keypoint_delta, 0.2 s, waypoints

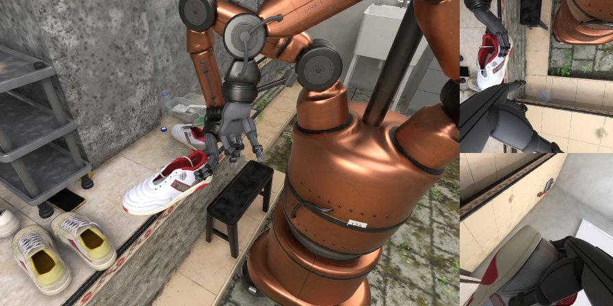R -78 523 567, -73 37 -57, 62 1 -78, 61, tips 12 0 106, 18 75 105, 3 73 106, -11 71 103. L 47 327 379, 25 61 -75, 38 -78 -50, 73, tips 13 11 103, 22 -117 86, 4 -34 54, -8 -31 49. Camera 779, 3 62 78, 100 -5 0

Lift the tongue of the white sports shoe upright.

R505490480523501457519501493t496534498i499472496m500483496r501492499 L493509518470484485484491484t500500500i500500500m500500500r500500500
